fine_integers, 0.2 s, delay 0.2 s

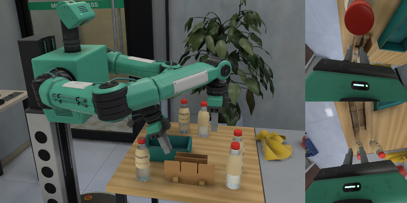R 686 -221 1024, -1 -1 -100, 2 100 -1, 22. L 516 -225 920, 37 -1 -93, 3 100 0, 22. Base. Camera 724 -1222 1493, -23 91 -35, 97 24 -4
68556,-22132,102356,-237,-31348,231,2218,51639,-22508,91979,387,27599,-78,2176,0,0,0

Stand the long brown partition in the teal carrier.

68557,-22153,102346,-237,-31348,229,2218,51301,-22379,91675,423,29128,-61,2176,9,12,2
